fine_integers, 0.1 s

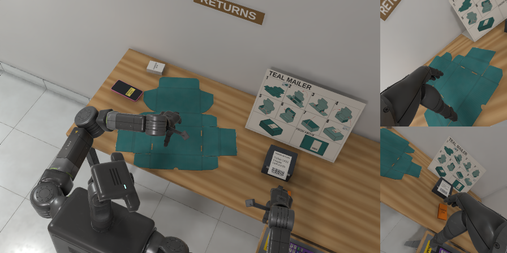R 382 -469 976, 4 4 -100, 100 1 4, 96, tips 15 -12 123, 21 106 124, 4 106 125, -13 107 122, -28 104 102. L 503 -25 993, 0 0 -100, -100 0 0, 96, tips 15 12 123, 21 -106 124, 4 -106 125, -13 -107 122, -28 -104 102. Base. Camera -190 -329 2257, 50 17 -85, 40 -92 5
38228,-46869,97578,-22059,-22282,-863,9600,1494,-1203,12307,2112,10564,12425,394,10632,12533,-1255,10667,12163,-2816,10435,10224,50308,-2453,99297,22208,-22212,-50,9600,1508,1198,12309,2107,-10570,12422,399,-10624,12529,-1253,-10686,12156,-2815,-10440,10220,0,0,0

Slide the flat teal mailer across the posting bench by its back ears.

41395,-46296,96139,-21888,-22301,-1538,9600,1492,-1200,12307,2112,10562,12425,393,10631,12533,-1256,10666,12164,-2816,10434,10224,50309,-2473,99291,22207,-22212,-49,9600,1508,1198,12309,2107,-10570,12422,399,-10624,12528,-1253,-10686,12156,-2815,-10440,10220,-10,22,2
